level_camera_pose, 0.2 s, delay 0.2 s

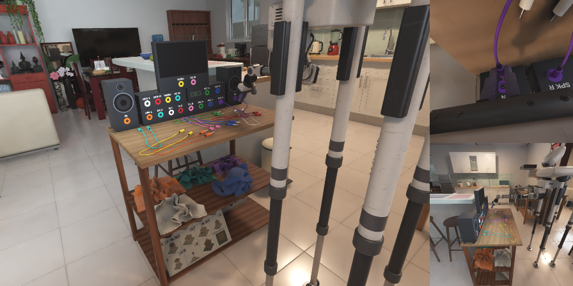R 152 355 1542, -30 85 44, -82 1 -58, 12. Base. Camera 1209, -2 39 92, 100 5 0
R538589635470585544418501442012 B500500500

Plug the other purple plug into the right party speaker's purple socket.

R538588639470585544418501442000
